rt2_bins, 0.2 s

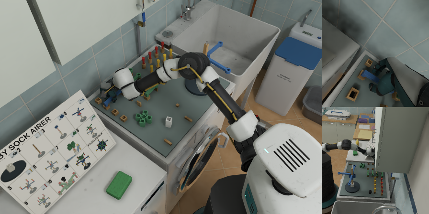R 559 -616 905, -1 1 -100, 70 -71 -1, 30, tips 15 24 125, 24 69 125, 6 70 125, -10 40 66, -21 39 59. Base. Camera 410 240 1901, -7 -61 -79, -99 12 0

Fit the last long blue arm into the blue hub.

0 128 128 128 128 128 128 182 128 131 128 128 127 128 128 125 128 128 128 128 128 128 128 128 128 128
